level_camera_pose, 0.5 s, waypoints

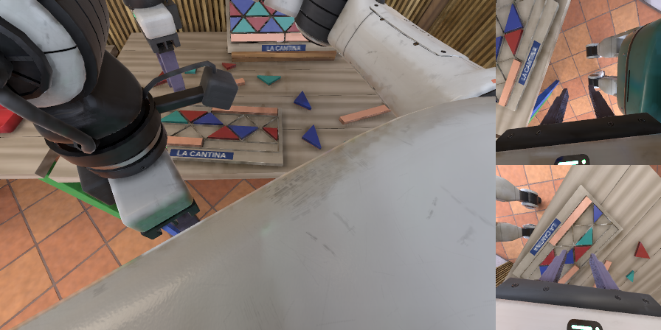R -165 295 387, 0 100 -1, -49 1 87, 58. L -98 295 97, 0 100 0, 56 0 -83, 51. Base. Camera 1265, 0 86 52, 100 0 0
R459574347500600499451501587058 L475574274500600500556500417051 B500500500

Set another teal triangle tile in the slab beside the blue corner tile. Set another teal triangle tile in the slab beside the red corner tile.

R459574347500600500451500587058 L476574274500600500556500417051 B448507354
